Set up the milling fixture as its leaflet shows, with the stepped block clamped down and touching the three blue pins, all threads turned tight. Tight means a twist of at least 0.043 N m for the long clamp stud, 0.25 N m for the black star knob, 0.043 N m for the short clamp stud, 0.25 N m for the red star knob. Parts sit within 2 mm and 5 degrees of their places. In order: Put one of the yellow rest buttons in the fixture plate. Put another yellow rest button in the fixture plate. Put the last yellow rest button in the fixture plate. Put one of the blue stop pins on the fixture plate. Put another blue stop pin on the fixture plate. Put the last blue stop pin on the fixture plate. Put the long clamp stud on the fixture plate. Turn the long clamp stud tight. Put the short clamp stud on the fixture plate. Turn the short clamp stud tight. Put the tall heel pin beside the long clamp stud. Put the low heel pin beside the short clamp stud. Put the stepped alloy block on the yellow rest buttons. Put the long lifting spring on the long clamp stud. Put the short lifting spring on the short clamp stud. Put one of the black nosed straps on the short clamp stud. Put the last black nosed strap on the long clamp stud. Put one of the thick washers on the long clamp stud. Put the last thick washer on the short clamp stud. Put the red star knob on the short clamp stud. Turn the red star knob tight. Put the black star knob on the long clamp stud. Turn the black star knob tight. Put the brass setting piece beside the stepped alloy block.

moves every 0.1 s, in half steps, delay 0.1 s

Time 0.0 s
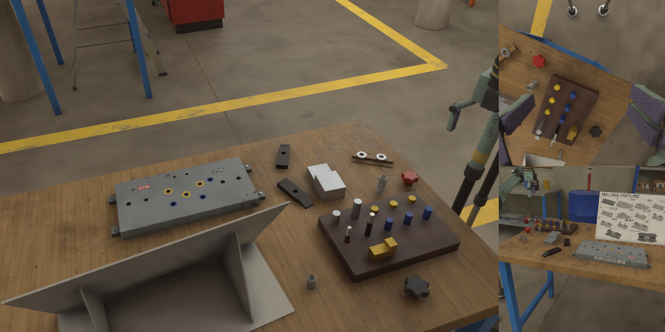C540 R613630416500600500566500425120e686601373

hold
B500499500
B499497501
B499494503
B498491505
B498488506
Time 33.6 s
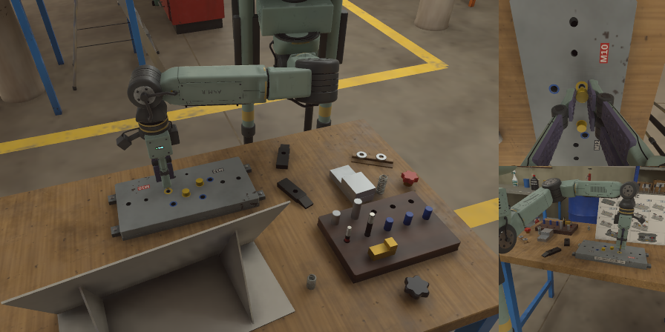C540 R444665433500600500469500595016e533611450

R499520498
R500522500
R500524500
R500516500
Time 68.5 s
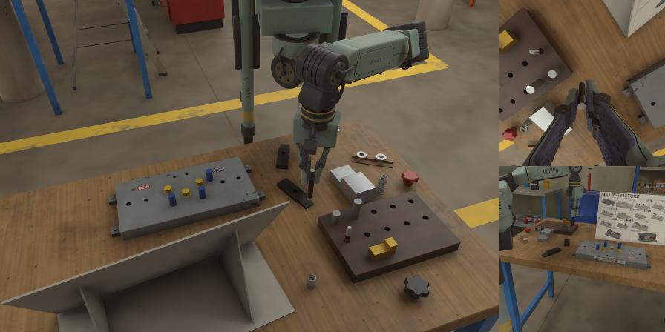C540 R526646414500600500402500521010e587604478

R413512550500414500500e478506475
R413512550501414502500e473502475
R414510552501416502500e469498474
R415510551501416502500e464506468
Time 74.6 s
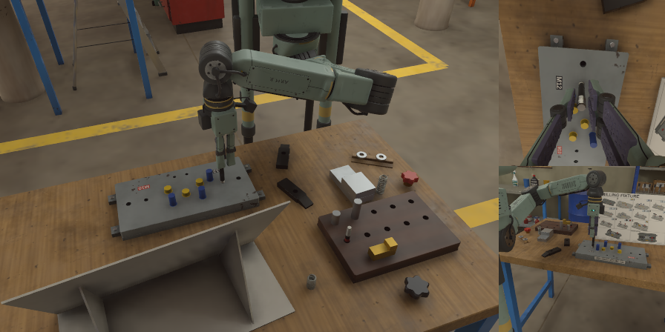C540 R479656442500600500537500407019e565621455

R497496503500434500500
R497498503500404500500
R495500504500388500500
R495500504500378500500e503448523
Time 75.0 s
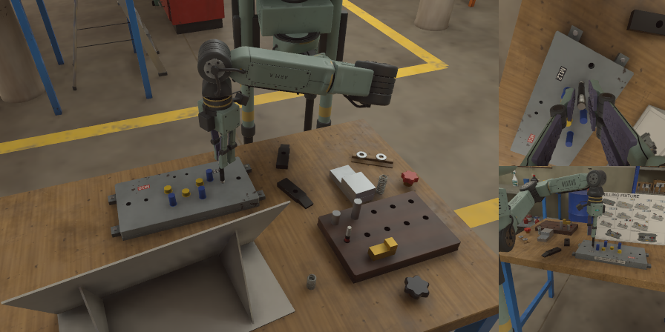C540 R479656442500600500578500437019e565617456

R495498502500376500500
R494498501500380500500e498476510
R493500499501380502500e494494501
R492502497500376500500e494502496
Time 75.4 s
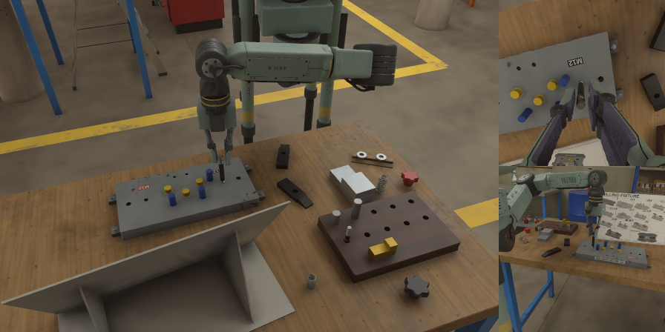C540 R477655443500600500598500519019e565608460

R494500496500378500500e494502496
R494500496498378501500e495498498
R497500493498378501500e497504497
R499500494500378500500e497500499
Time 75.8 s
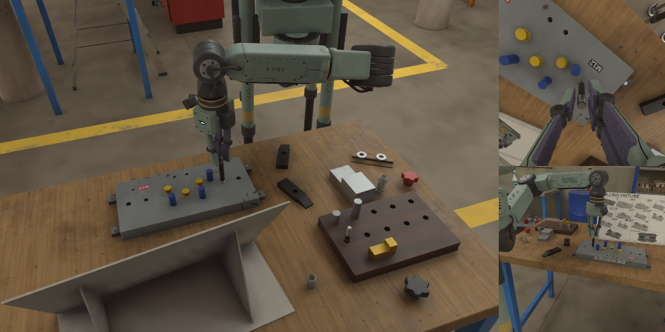C540 R476656442500600500549500587019e564608459

R499500494500378500500e498506496
R501500493500376500500e499494503
R501500493500378500500e500500500
R504500494500378500500e503500501
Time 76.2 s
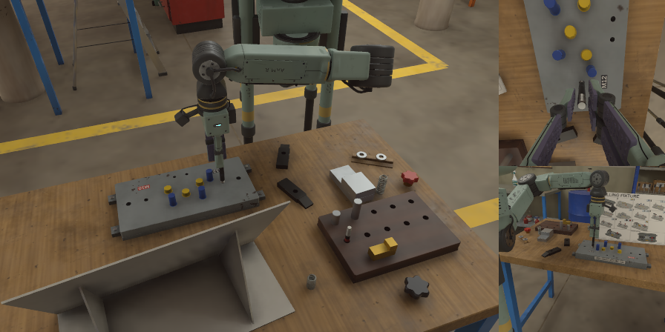C540 R476656440500600500465500594019e563608459

R505500496500378500500e504502500
R505500496500378500500e504504500
R505500498500376500500e506498504
R506500499500376500500e505502502
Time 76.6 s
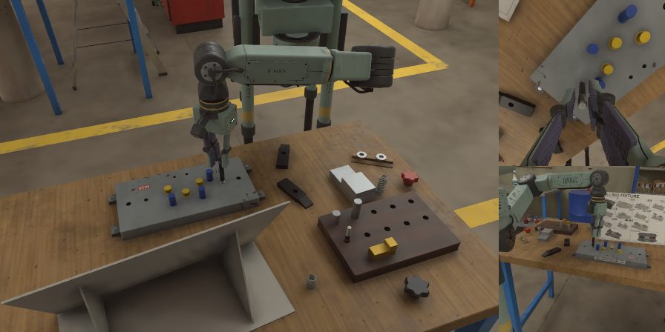C540 R477655439500600500406500534019e564608459

R507500501500380500500e507496506
R505500502500380500500e504504500
R505500502500380500500e505500502
R504500505500380500500e504502500
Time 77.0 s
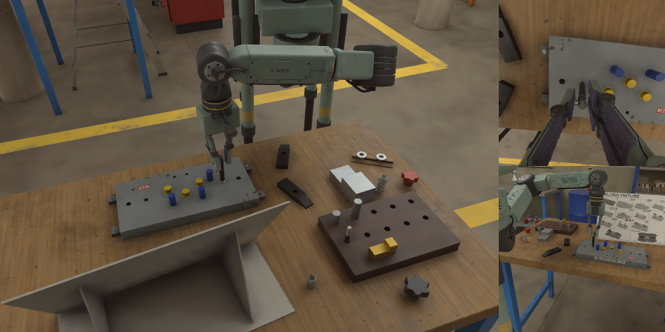C540 R478655440500600500413500450019e565608460

R504500505500382500500
R504500505500398500500e503472516
R503500503500424500481
R501500502500456500500
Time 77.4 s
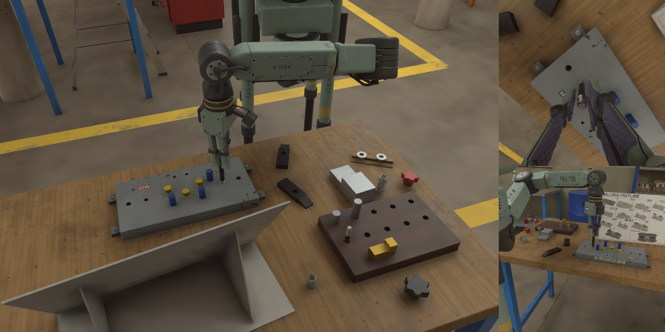C540 R479656441500600500472500404019e567605462

hold
hold
hold
R500500500500500500500
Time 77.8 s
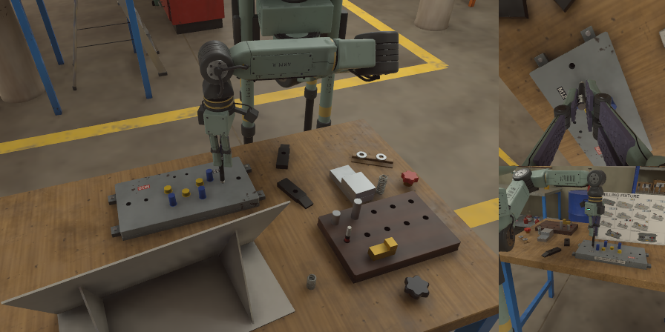C540 R479656441500600500484500401011e567603463

R500500500500506500500
R499500498500534500500
R498500496500568500500
R496500495500598500500e495546474
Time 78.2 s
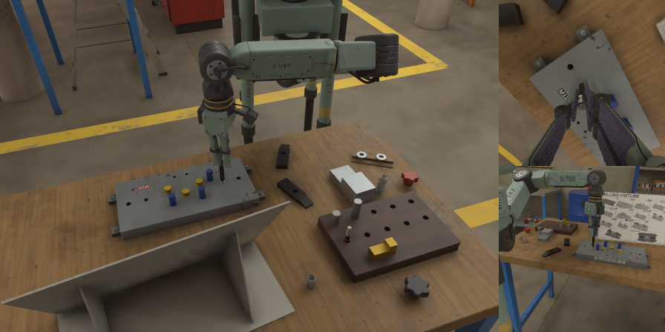C540 R479656440500600500469500405010e567604463

R496500495500614500500
R494500496502624499500
R495500498500622500500
R494500501501622502500e492524488
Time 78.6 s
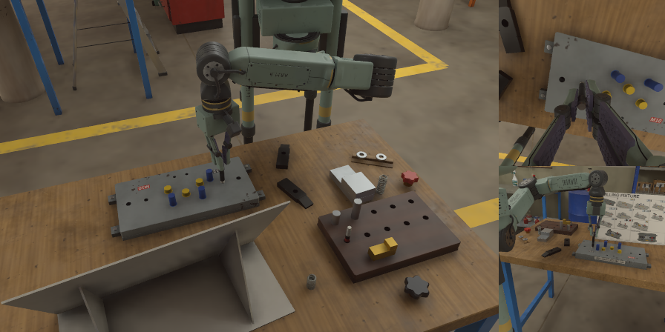C540 R478656439501600500409500458010e565613458

R494500501501622502500
R495500502502626499500e494502496
R495500504502626499500e495500498
R496500506500622500500e499492503
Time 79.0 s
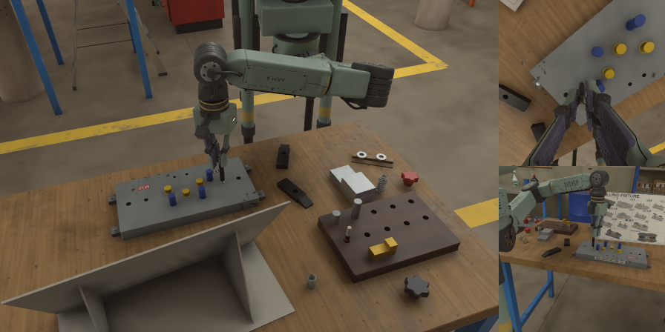C540 R477656439500600500410500543010e563617455

R498500505500622500500e497502499
R499500507500626500500e501496502
R501500506500626500500e499504498
R503500507500624500500e501496502
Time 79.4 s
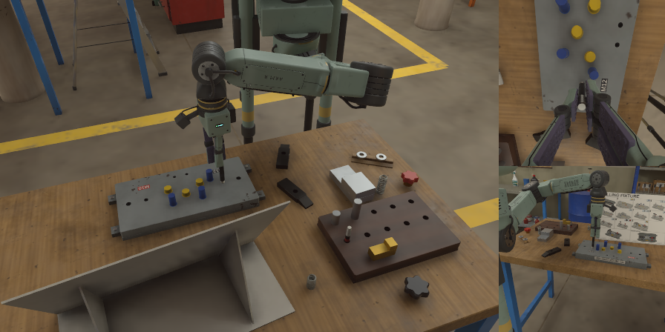C540 R476656441500600500475500597010e563616455

R505500506501624497500e502502499
R505500506499624498500e503496503
R506500504499624498500e503500501
R508500503500622500500e507492506
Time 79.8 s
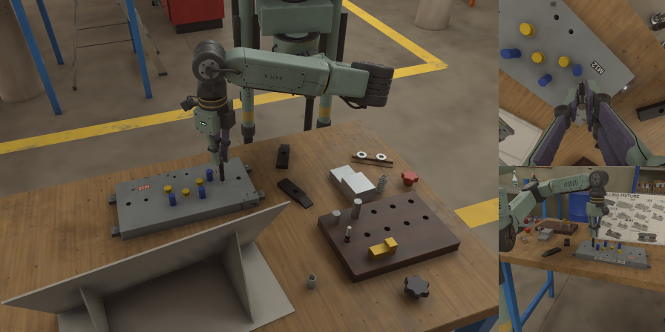C540 R476656442500600500559501581010e563617455

R509500500500624500500e505502502
R509500500499624498500e506496504
R508500499499624498500e502506499
R507500497499622498500e506496504
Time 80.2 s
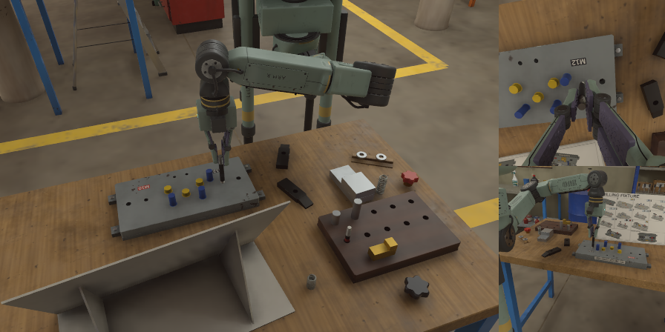C540 R477656443500600500600500506010e564617456

R506500495500624500500e506498504
R506500493500622500500e506496504
R506500493500620500500e500514496
R504500494500604500500e499522492
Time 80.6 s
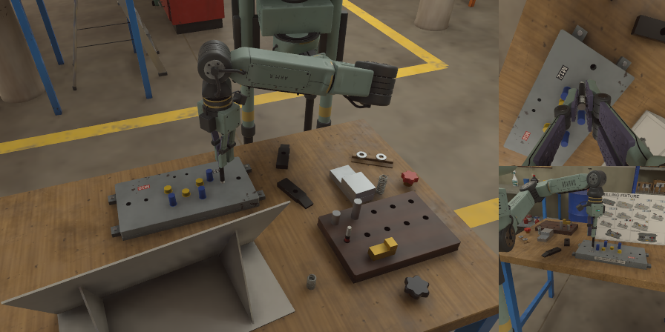C540 R479656442500600500568500427010e565617456

R502500495498576501500
R500500496498544501500
hold
hold
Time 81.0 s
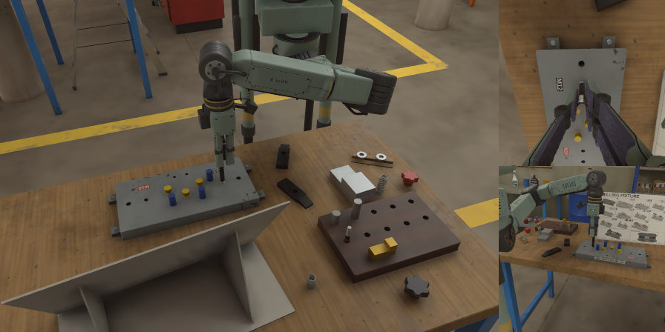C540 R479656441500600500528500404010e565621455

hold
R499498498500498500510
R499498498500498500508
R500500500
